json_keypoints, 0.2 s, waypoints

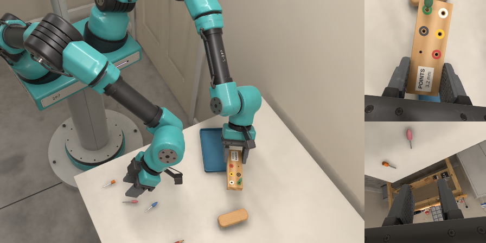R 697 -177 121, -14 -56 -81, 89 -43 14, 38. L 802 137 108, 40 -36 -84, -67 -74 0, 46. Camera 1107 -399 1124, -41 39 -82, 62 78 6
{"right": {"points": [713.6, -109.1, 218.9, 670.7, -164.2, 117.0, 722.9, -189.2, 125.3]}, "left": {"points": [754.0, 180.8, 209.0, 780.1, 112.7, 108.2, 823.9, 161.6, 107.9]}}

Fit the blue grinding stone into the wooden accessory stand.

{"right": {"points": [728.6, -82.1, 189.1, 697.0, -159.2, 99.5, 743.5, -167.6, 102.9]}, "left": {"points": [758.2, 188.8, 209.0, 784.6, 123.1, 108.1, 823.8, 163.1, 107.9]}}
